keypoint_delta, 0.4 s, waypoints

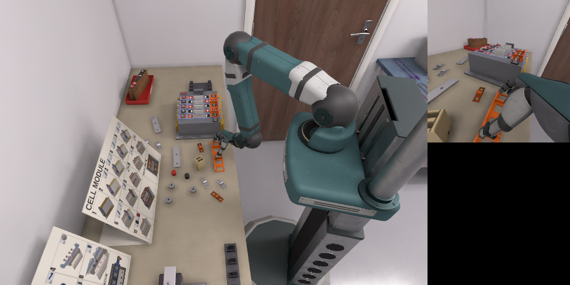R 1 907 795, -57 82 -6, -12 0 99, 58, tips 15 -3 124, 15 97 126, 6 43 74. Base. Camera 936, -1 74 67, 100 1 0

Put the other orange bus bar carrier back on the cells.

R500525500500499495499499504t500500500i500500500m500500500 B500500500
